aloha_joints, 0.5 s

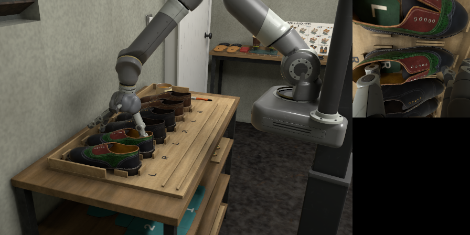R joints -13 44 16 98 -33 40 20, 617 247 86, 13 3 -99, 97 20 13, 152, tips 0 -92 176, 30 123 159, 0 91 178, -30 125 157. Torso joints 852. Base. Camera -135 1151 641, 46 -80 -39, -86 -50 2
[-0.222, 0.762, 0.277, 1.704, -0.573, 0.693, 0.350, 1.00, 0.000, -0.092, 0.176, 0.030, 0.123, 0.159, 0.000, 0.091, 0.178, -0.030, 0.125, 0.157, 0.852, 0.000, 0.000, 0.000]

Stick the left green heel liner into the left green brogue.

[-0.226, 0.758, 0.273, 1.715, -0.574, 0.678, 0.362, 1.00, 0.000, -0.092, 0.176, 0.030, 0.125, 0.157, 0.000, 0.090, 0.178, -0.030, 0.125, 0.157, 0.852, 0.000, 0.000, 0.000]
